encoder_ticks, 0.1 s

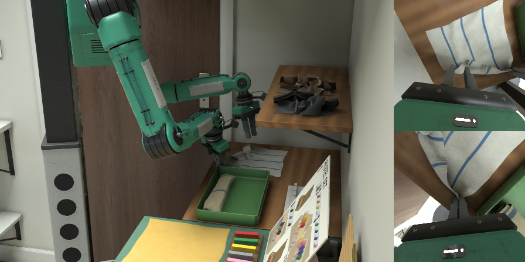R joints 18 15 -65 90 16 -70 35, 431 17 819, 22 17 -96, 47 -88 -5, 2. L joints 12 -4 -8 87 6 -88 -45, 574 139 889, 17 -16 -97, -80 -60 -4, 24. Torso joints 882. Base. Camera 113 -1744 1629, 12 93 -35, 99 -13 -1
2252,2219,1313,3070,2228,1256,2450,2,2181,2008,1962,3035,2113,1052,1531,24,882,0,0,2048

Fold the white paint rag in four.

2252,2219,1313,3068,2228,1255,2450,0,2183,1992,1953,3001,2089,1055,1534,24,882,0,0,2048
